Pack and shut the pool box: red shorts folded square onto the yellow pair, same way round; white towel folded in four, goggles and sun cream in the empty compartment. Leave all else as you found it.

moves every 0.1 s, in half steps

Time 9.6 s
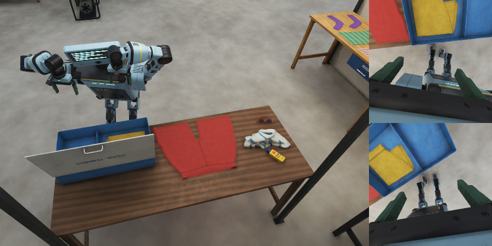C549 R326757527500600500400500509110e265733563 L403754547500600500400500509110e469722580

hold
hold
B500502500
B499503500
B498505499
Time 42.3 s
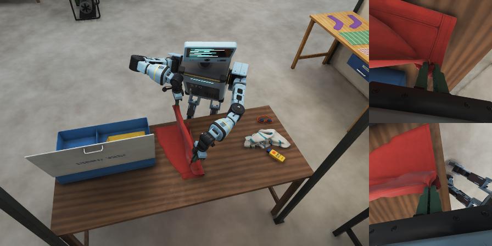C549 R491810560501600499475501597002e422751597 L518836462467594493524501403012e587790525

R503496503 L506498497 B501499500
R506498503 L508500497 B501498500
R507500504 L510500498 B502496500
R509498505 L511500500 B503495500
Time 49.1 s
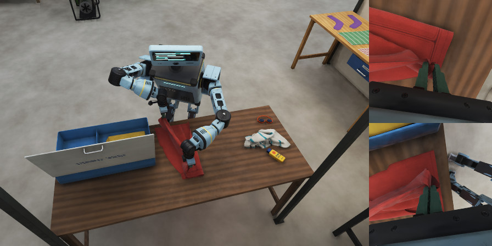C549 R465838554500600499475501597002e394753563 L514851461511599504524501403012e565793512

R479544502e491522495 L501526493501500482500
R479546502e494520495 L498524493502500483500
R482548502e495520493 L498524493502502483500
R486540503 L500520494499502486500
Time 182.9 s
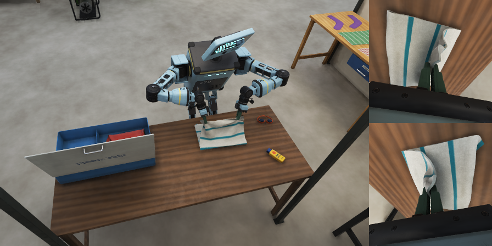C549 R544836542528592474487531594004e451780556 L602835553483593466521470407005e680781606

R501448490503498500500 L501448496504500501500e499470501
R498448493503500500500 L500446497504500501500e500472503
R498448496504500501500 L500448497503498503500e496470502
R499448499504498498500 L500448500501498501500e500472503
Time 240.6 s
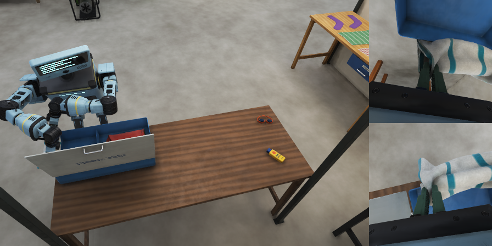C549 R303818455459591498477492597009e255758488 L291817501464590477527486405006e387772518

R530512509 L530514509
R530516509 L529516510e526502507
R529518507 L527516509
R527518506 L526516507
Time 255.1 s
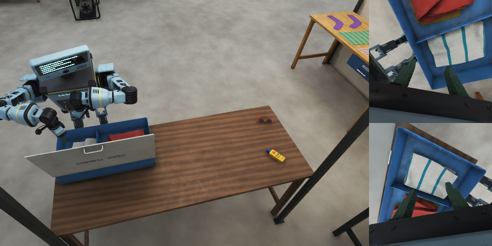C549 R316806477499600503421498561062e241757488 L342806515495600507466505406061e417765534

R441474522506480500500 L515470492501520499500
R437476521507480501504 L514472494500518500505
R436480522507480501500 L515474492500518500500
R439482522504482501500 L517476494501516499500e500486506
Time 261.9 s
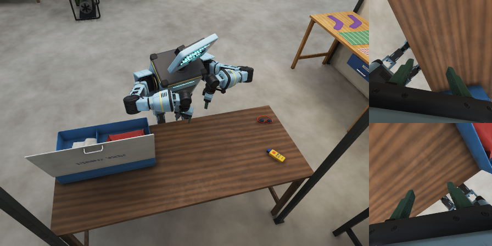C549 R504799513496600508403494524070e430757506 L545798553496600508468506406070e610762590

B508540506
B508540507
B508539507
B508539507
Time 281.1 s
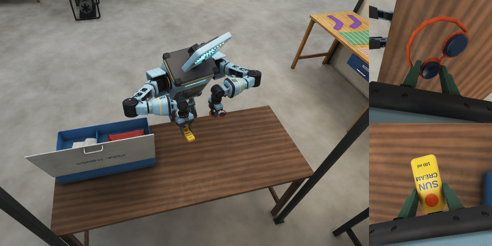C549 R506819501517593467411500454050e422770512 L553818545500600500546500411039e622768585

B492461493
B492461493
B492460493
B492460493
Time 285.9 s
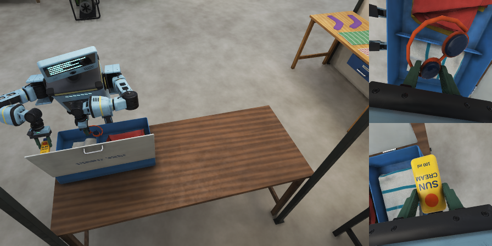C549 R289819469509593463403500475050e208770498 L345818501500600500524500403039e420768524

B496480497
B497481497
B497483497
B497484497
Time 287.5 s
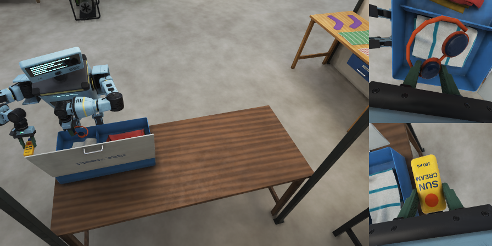C549 R266819469509593463403500477050e185770500 L323818499500600500522500402039e397768520

hold
hold
L497520500
L494540500
L494548500
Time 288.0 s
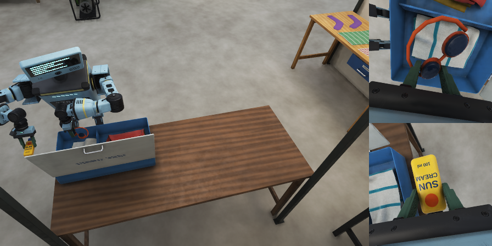C549 R266819469509593463403500478050e185770500 L322823499500600500522500402039e397770520

L493546499500498500500
L494548500
L494548500
L496546499
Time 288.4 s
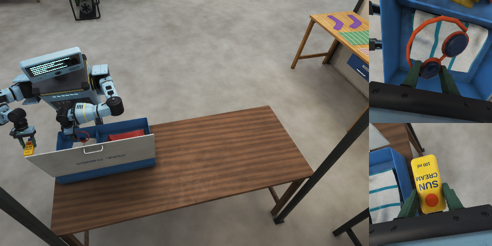C549 R266819469509593463403500478050e185770500 L321833499500600500523500403039e396776518

L496546499
L497548500499498501500
L497548500
L497546500
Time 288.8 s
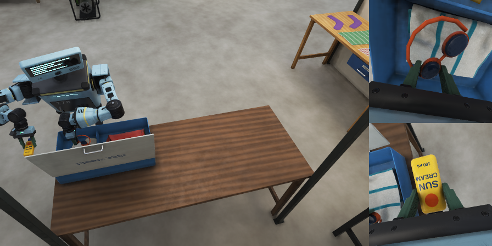C549 R266819469509593463403500477050e185770500 L320843499500600500524500403039e395782517

L497546500e493518496
L497546500
L497546500
L497548500
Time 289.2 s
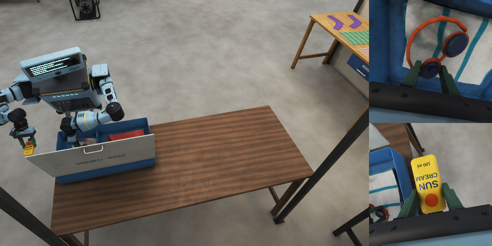C549 R266819469509593463403500478050e185770500 L320853499500600500524500403039e394786517

L499544499
L500528500
hold
hold
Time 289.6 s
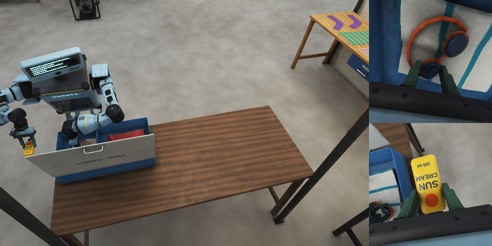C549 R266819469509593463403500477050e185770500 L319860499500600500524500403039e393790516

hold
L500504500
L500510500
L500514500
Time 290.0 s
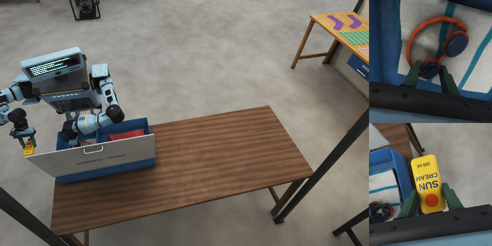C549 R266819469509593463403500478050e185770500 L319861499500600500524500403039e393791516

L500514500
L500514500
L500512500
hold
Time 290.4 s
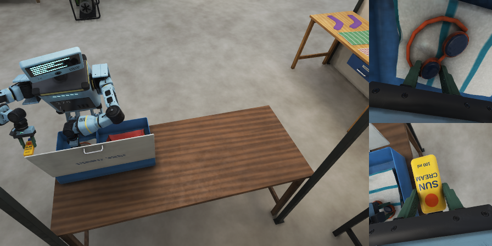C549 R266819469509593463403500478050e185770500 L319864499500600500524500403039e393793516

L500502500
hold
hold
L500500500500500500510
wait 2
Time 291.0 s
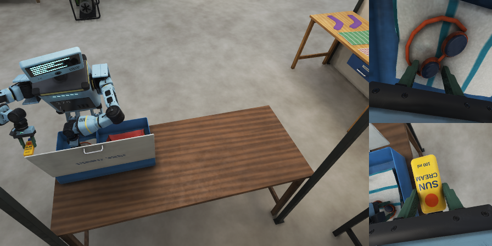C549 R266819469509593463403500478050e185770500 L319864499500600500524500403049e393793516

hold
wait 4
L500478500
L500456500
L500446500
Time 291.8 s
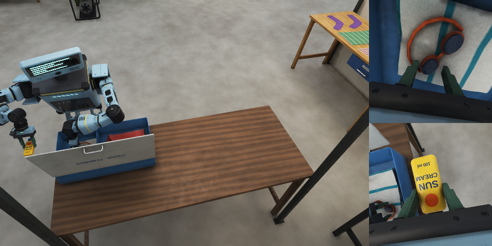C549 R266819469509593463403500478050e185770500 L319859499500600500524500403049e393790516

L500446500
L500448500
L500448500
L501448501501504499500e501466501
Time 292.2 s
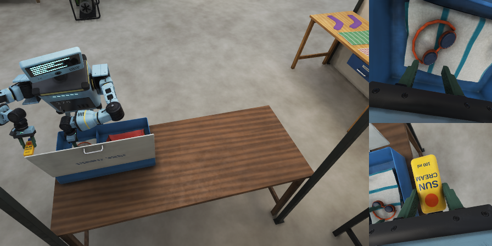C549 R266819469509593463403500478050e185770500 L319848499500600499524500403049e394784517

L506446503501506499500e504462504
L509446505500506500500
L514444508500506500500
L517446511500508500500
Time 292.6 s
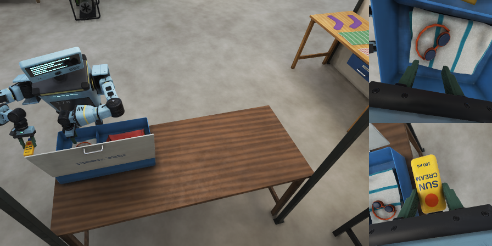C549 R266819469509593463403500477050e185770500 L321836500500600500519500402049e396777518

L517444511500508500500
L519448512500506500500
L520450513500506500500
L525452515503508500500
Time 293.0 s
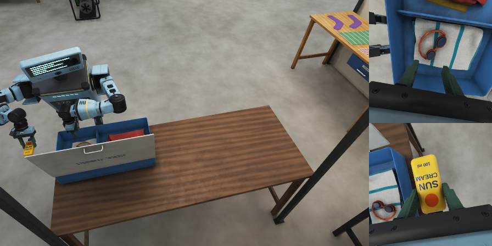C549 R266819469509593463403500477050e185770500 L326824503500600499514499401049e401771522

L526456516501506499500
L525460515500506500500
L523462516500508500500
L525468517500508500500
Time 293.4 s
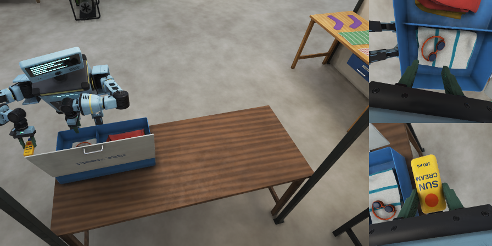C549 R266819469509593463403500477050e185770500 L331815506500600500508500400049e406767526

L525472517500508500504
L528474517501510499500e524486522
L528476517501512499506e525486523
L528476520500512500500
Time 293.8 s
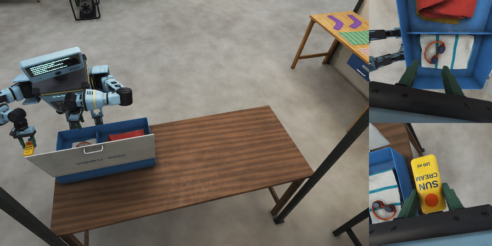C549 R266819469509593463403500477050e185770500 L337810510500600500501500400049e411765530

L529476521500512500509
L531478523500512500500
L532478524500512500503
L534478526503512500500
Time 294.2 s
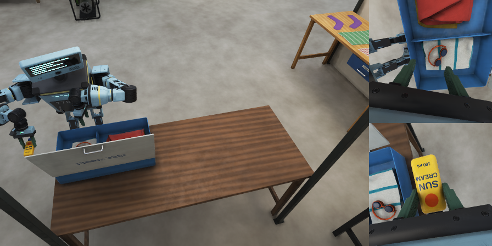C549 R266819469509593463403500478050e185770500 L343805515500600499492499400061e417764536

L535478527503512500500
L537480528500512500500
L538482530500512500505
L539482531500512500500
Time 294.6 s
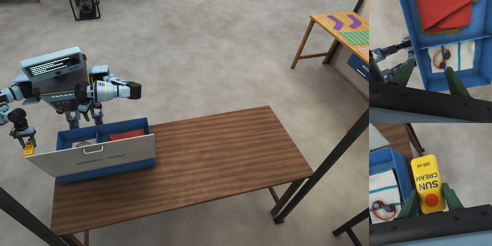C549 R266819469509593463403500477050e185770500 L351800521499600500482500402066e423764543

L541482532500512500503e532500545
L542484534501512499500e529500546
L542484534501512499500e532504548
L544486532500512500500
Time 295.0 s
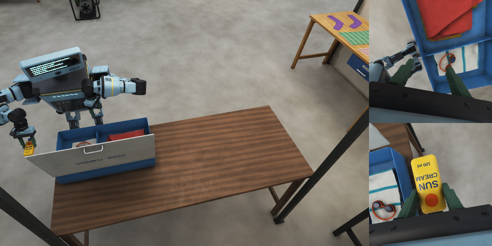C549 R266819469509593463403500477050e185770500 L360797528500600500473500404069e430765554

L547488535500510500505
L547490538501510499500
L547490538501512499503
L548492539500512500500
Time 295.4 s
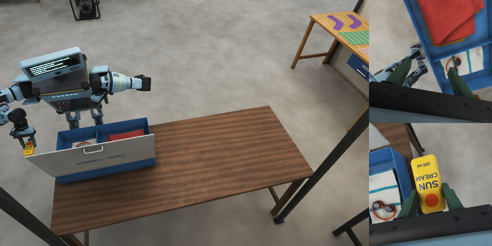C549 R266819469509593463403500477050e185770500 L370794536500600500465500406077e436768566

L550494540500512500500
L551496542501512499500
L548498539501512499500
L529500524
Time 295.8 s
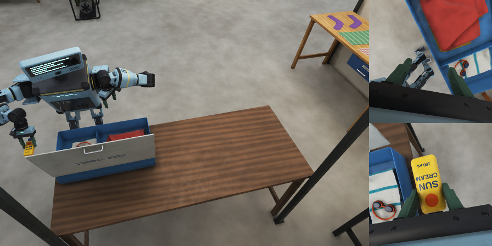C549 R266819469509593463403500477050e185770500 L381793544500600500457500410077e441772580

L510500507500502500503
hold
hold
hold
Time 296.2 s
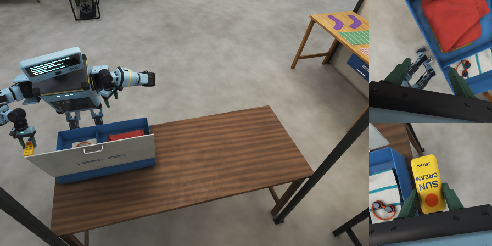C549 R266819469509593463403500478050e185770500 L382794545500600500456500410080e441773582

hold
R526500502
R551500501
R562500500 L501500501
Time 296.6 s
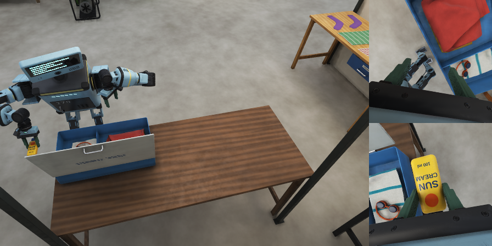C549 R273819469508593463403500478050e190769496 L382793545500600500456500410080e441773582

R561500502 L501500501
R558500505
R555500505
R554502503500498500500e549488480
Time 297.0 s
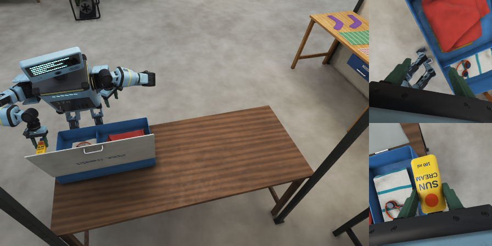C549 R286819469508593463403500477050e202768490 L382793545500600500456500410080e441773582

R554504501 Le500496506
R554502501
R550502502
R550504502
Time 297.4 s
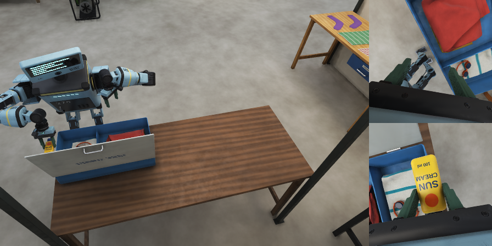C549 R297820470508593463403499477050e214766486 L382793545500600500456500410080e441772583

R550504502
R548504504501498499500
R547506502
R544506502
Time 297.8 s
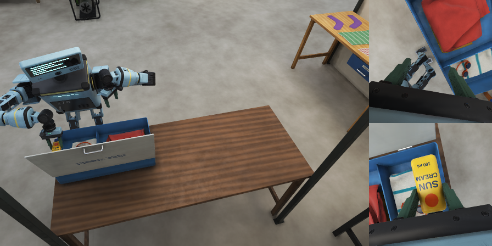C549 R307821470509593464403500476050e224767483 L382793545500600500456500410080e441772583

R544506502
R544508502
R544512502
R545518501
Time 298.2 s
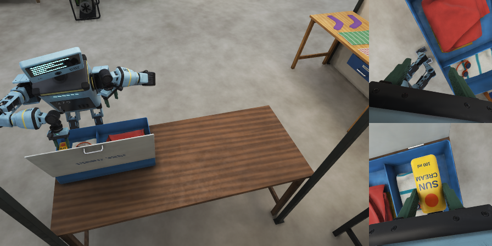C549 R317824471509593464403500476050e234768482 L382793545500600500456500410080e441772583

R547526502
R545534504e547512500
R541540503
R535542503
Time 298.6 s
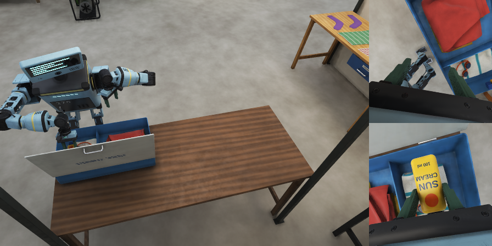C549 R327832471509593464403500476050e244771482 L382793545500600500456500410080e441772583

R527546503
R518546501
R510544501
R504546501
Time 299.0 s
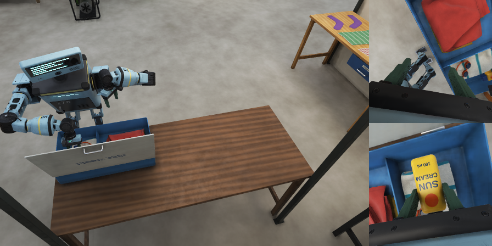C549 R330842471509593464403500476050e249777482 L382793545500600500456500410080e441772583

R501546501
R500550500
R501552501
R500554503
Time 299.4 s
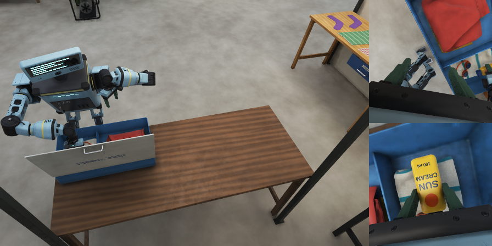C549 R330853472509593464403500476050e251783481 L382793545500600500456500410080e441772583

R499552501
R500532500
hold
hold
hold
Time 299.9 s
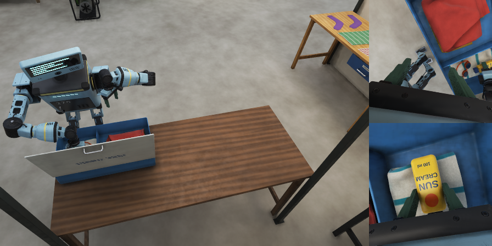C549 R330859472509593464403500476050e251787482 L382793545500600500456500410080e441772583

R500506500
R500514500
R500518500
R500518500
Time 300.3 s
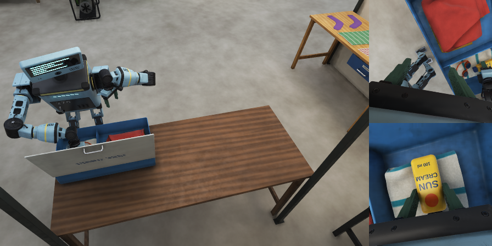C549 R330862471509593464403500476050e252789482 L382793545500600500456500410080e441772583

R499518501
R500516500
R500508500
hold
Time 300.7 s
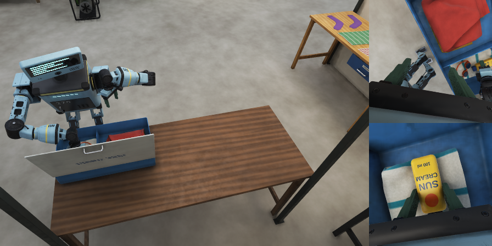C549 R330864472509593464403500476050e252790482 L382793545500600500456500410080e441772583

hold
R500502500
R500502500500498500518
hold
R500502500500500500500
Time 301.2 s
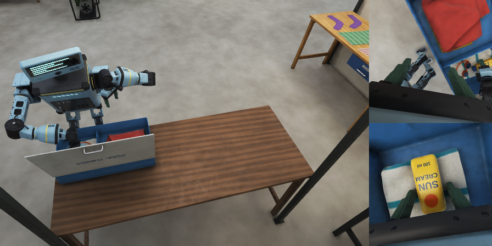C549 R330864472509593464403500475068e252791482 L382793545500600500456500410080e441772583

R500500500
hold
hold
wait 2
R499474501501500501500
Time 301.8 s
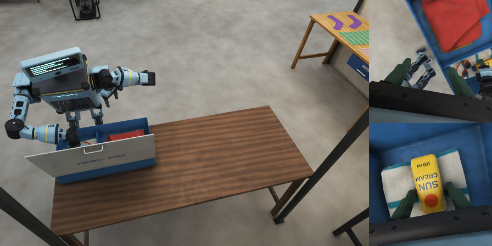C549 R330864472509593464403500476068e252791482 L382793545500600500456500410080e441772583

R499448504
R497438506503500500500
R496440507504500501500
R495440509506500503500
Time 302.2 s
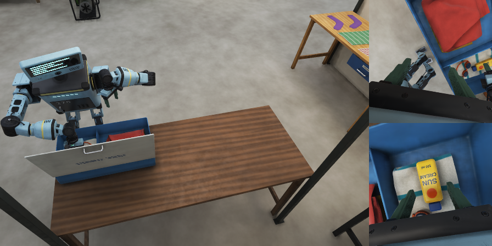C549 R330851473508594466403500476068e250784481 L382793545500600500456500410080e441772583

R496442510507500501504
R495444512509500502500
R492442512509500502500
R492442514510500504500
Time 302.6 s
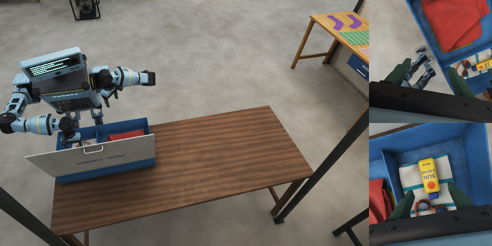C549 R328838476507596472403500476072e248777481 L382793545500600500456500410080e441772583

R491444516511500502504e492468503
R491446519511500502500e493464505
R490444520511502502503e496470504
R487444520510500504500
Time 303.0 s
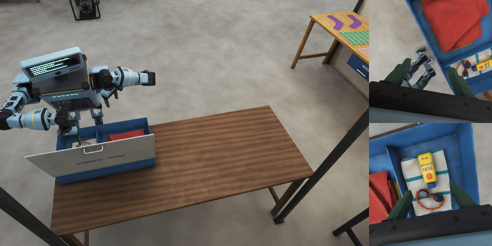C549 R326826480505598480403500476079e246770482 L382793545500600500456500410080e441772583

R487444520510500504500
R487444523511500502500
R485446525511500502504
R484446526510500504500
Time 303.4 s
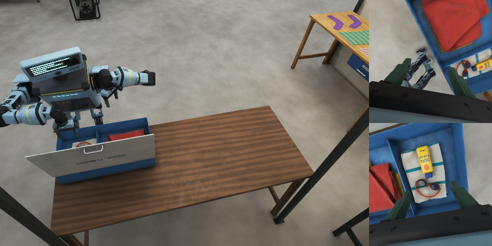C549 R323814485503599488403500476083e244765483 L382793545500600500456500410080e441772583

R484446529510500504503
R484446529511500502500
R481448529511500502500
R480448531510502504500
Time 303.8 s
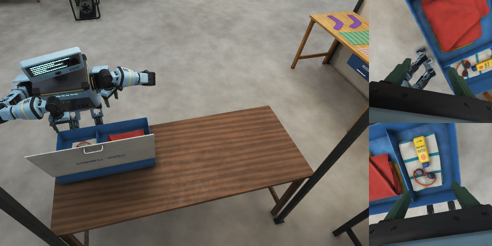C549 R319802492501600496403500476086e242760484 L382793545500600500456500410080e441772583

R480448533510502504504
R479448535511500502500e491470510
R479452532511500502500e489474509
R487470520
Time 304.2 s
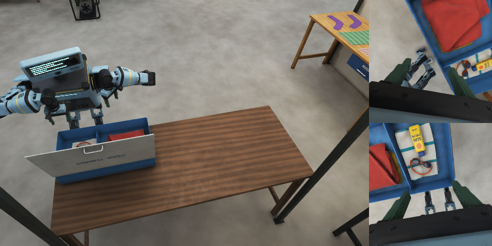C549 R315791499500600503403500476090e240755486 L382793545500600500456500410080e441772583

hold
R500500500
hold
R497500497503500500500 L500498500
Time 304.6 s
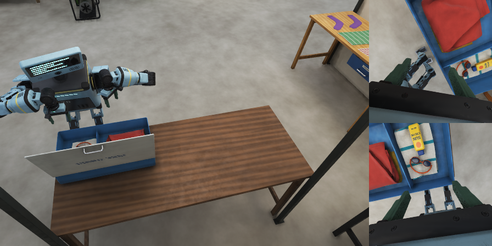C549 R314791499499600504403500476090e240754486 L382793545500600500456500410080e441772583

R484498482510508495500 L499492499499500501500
R467496465519518491497 L496488496497500503500
R459494456524522489500 L493484493497500503500
R460494458524522489500 L494484495497500503500
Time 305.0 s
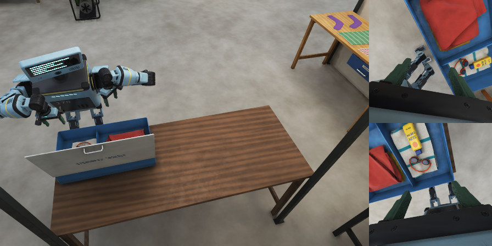C549 R307790492507598517401509489087e231759485 L381791544498600498456497410080e441772582

R464492459524522489500 L496484496497500503500
R467494459525520490500 L497484494497500503500
R467494456525522490500 L497484494497500503500
R469494457524522489496 L496484496497500503500
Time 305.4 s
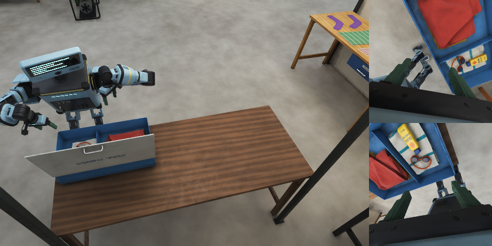C549 R300788483519593533402517508087e222765484 L381787544496600496456494410080e440770581

R471494457524522489500 L496484496496500504500
R474494457524522489500 L496484496
R476494459524522489500e475518501 L496484496499500504500
R477494457524522489500e475514504 L494484495497500503500
